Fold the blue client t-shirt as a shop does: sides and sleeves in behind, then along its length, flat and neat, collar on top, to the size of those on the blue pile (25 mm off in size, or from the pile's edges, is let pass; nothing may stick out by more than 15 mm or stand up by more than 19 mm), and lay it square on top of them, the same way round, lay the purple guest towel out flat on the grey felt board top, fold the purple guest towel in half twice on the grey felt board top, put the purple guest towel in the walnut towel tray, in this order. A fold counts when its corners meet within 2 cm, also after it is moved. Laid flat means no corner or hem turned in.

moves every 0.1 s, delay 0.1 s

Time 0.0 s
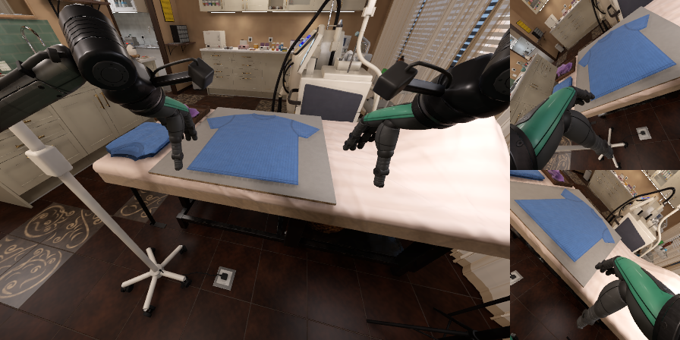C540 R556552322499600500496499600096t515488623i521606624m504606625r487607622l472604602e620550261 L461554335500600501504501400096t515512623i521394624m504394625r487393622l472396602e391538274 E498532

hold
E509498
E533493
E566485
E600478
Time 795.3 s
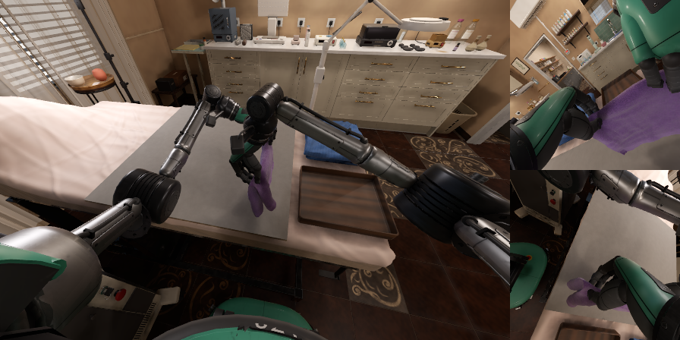C546 R498590329535593484416538539006t516537623i522559625m504559625r487555622l472556609e573558288 L509591372540591495409540511005t516460622i521439625m504439625r487444621l472442609e445573302 E510542

R508499500500491499500 L494500501500491499500e485511492
R510499500500489499500 L493499501500489498500
R511499499499487498500 L493499500500487498500
R512499500499486498500 L492499500500486498500
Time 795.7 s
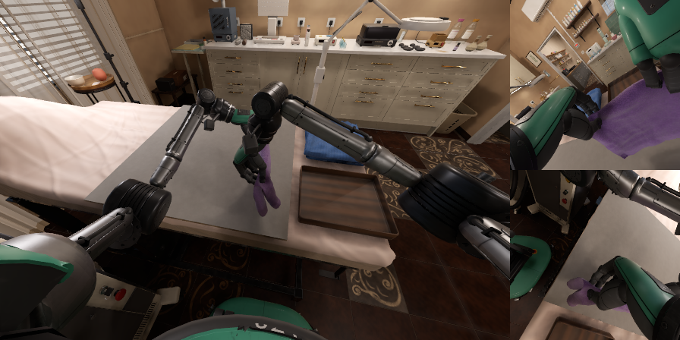C546 R502590329538592489412539527006t516537623i521559625m504558625r487555622l472556609e574558288 L506591372542591501409542498005t516460622i521439625m504439625r487444621l472442609e440577299 E510542

R512499500499486498500 L492499500500486498500
R513499500500486498500 L492499500500486497500
R513499500500486498500 L492499500501486498500
R513500501500486498500 L492500500501486498500
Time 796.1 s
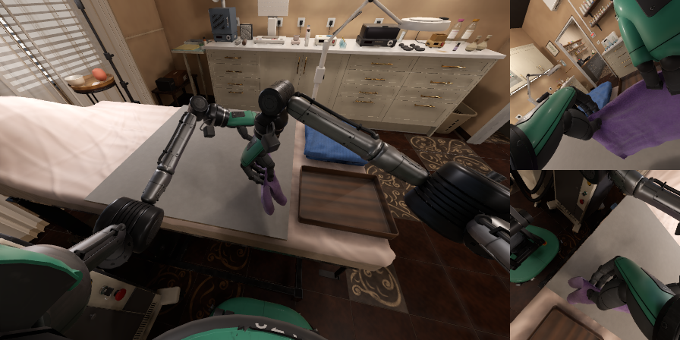C546 R507590329542591497410542508006t517537623i521559625m504558625r487555622l472556609e576557287 L503591373544589510413545480005t515460622i521439625m504439625r487444621l472442609e435584293 E510542

R512500502500487497500 L493500499501487498500
R512500503500487497500 L493500499501487498500
R512500505500487497500t500517494 L492500499501486499500
R513500507500486497500 L493500499500486499500
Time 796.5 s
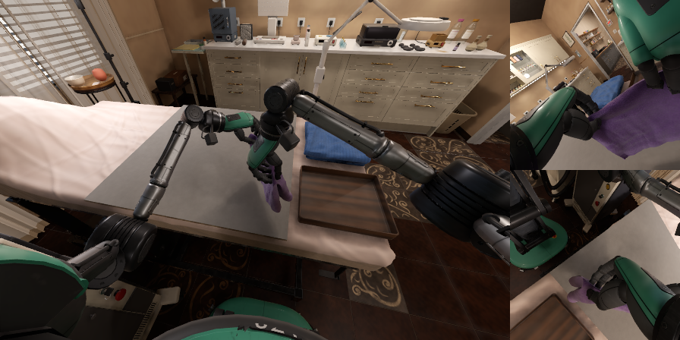C546 R513590331545589505411545491006t518537623i521559625m504558624r487555622l472556609e578555287 L500591373543588520420548464005t515460622i521439625m504439625r487444622l472442609e431590286 E510542

R513500507500486497500r501498500 L493500499501486499500
R513500507500486497500m500495498 L494500500501487498500
R512499508500487497500 L494500499501487498500
R512499509501487498500 L495499499501486499500
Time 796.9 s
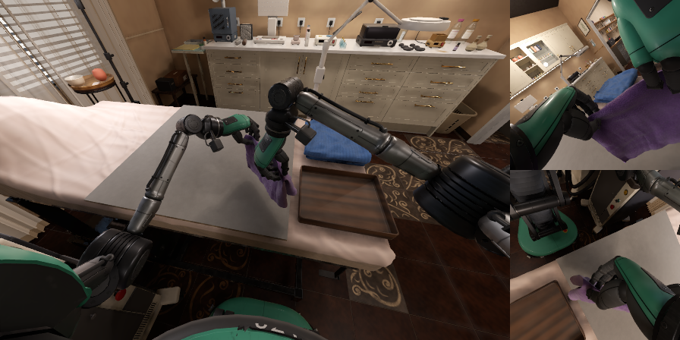C546 R518590335547587515417549473006t518538624i521559625m504558624r488555622l472556609e579554287 L497591373541587528429550450005t514460622i521439625m504439625r487444622l472442609e429594279 E510542

R512500509501487498500t499518493l501499500 L496500499501486499500
R513500509501486498500 L496500498501486499500
R513500510501486498500 L496500498502486499500
R512500511501486498500 L496499497502486499500
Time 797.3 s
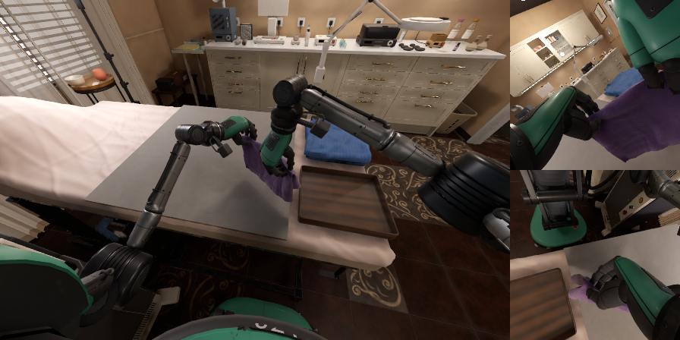C546 R523590339545586525425551458006t518538624i521559625m504558624r488554622l473555609e579552288 L494591372535586537442551437005t514460622i521440625m504439625r487443622l472442609e430598273 E510542

R512500512501487498500 L496499497501486499500
R511499513501487498500 L497500497501486499500e511508486
R511499513501486499500 L497500497502486500500e506506488
R510500513501486499500 L498500496502486500500e503504489
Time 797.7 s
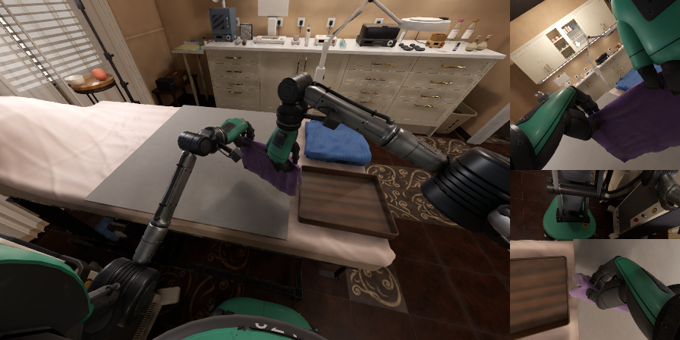C546 R527590345541584535436554445006t519538624i521559625m504557624r488554622l473555609e580550288 L493591372529584545456554428005t513460622i521440625m504439625r487443622l472442609e434602267 E510542

R510500513501487499500 L498500496501486500500e503503491
R509499513501486499500 L498500496501486500500e505503492
R508500513501486499500 L498500496501486500500e506504493
R508500514501486499500 L499500495502486500500e506503493
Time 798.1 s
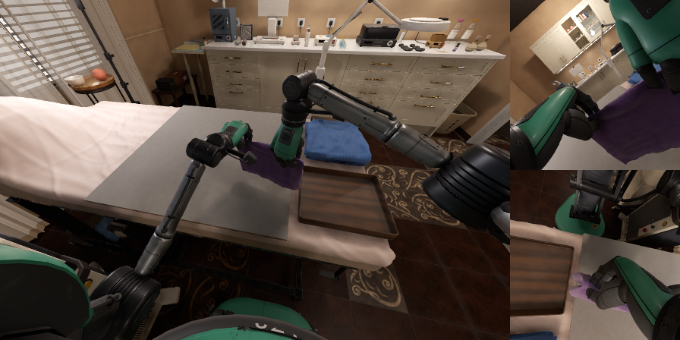C546 R531590350534583543449555434005t519538624i521559625m504557624r488554622l473555609e580549288 L492591370519583552471555422005t513460622i521440625m504439625r487443622l472442609e436603263 E510542

R507500514501487499500 L498500495502486500500e506503494
R506499513501488499500 L498499495501487500500e504501497
R505499510501489499500 L499499495501489500500e502500500
R504499508501492499500 L500499496501491500500e500499502
